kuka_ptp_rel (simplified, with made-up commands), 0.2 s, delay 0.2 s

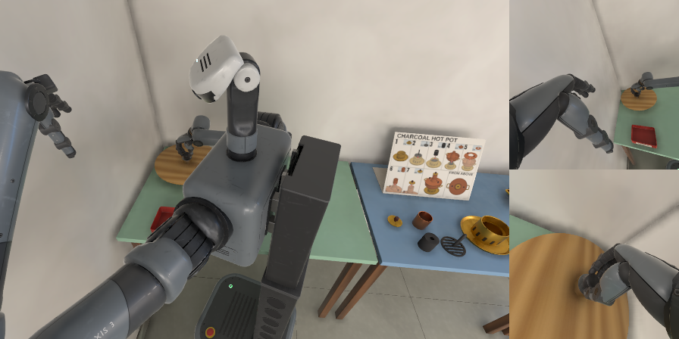R joints -9 49 -7 113 28 -59 31, 507 -401 854, -1 -1 -100, 99 -12 -1, 26, tips 17 25 124, 25 67 125, 6 67 124, -13 41 58. L joints 37 96 26 129 131 -76 32, 360 149 1381, 0 -33 -94, -77 61 -21, 96, tips 17 13 122, 29 -106 123, 6 -107 125, -18 -107 121. Torso joints 695. Base. Camera -117 413 1678, 23 -70 -68, -93 -35 5

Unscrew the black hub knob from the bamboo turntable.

R: PTP_REL {A1 5.88, A2 4.32, A3 -1.66, A4 -6.58, A5 22.84, A6 -3.80, A7 -30.09}
R: GRIP(11.6)
L: PTP_REL {A1 0.12, A2 0.12, A3 -0.03, A4 0.04, A5 0.09, A6 0.06, A7 0.07}
